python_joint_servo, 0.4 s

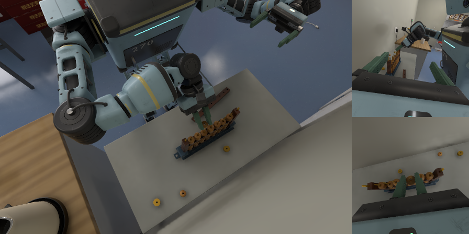R joints 120 18 -90 117 -127 95 96, 508 -19 1017, 66 1 -75, 1 -100 0, 23. L joints 31 52 27 117 -42 80 -49, 374 306 1136, 14 -99 -7, -99 -14 -4, 110. Torso joints 417. Base. Camera 649 -208 1595, -34 19 -92, 51 86 -1
right.servo_j([2.089, 0.320, -1.566, 2.036, -2.213, 1.656, 1.678])
right.gripper.move(0.023)
left.servo_j([0.537, 0.900, 0.463, 2.047, -0.740, 1.403, -0.857])
left.gripper.move(0.110)
torso.move(0.417)
base.move(0.000, 0.000, 0.000)

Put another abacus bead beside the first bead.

right.servo_j([2.075, 0.321, -1.576, 2.000, -2.234, 1.628, 1.655])
right.gripper.move(0.000)
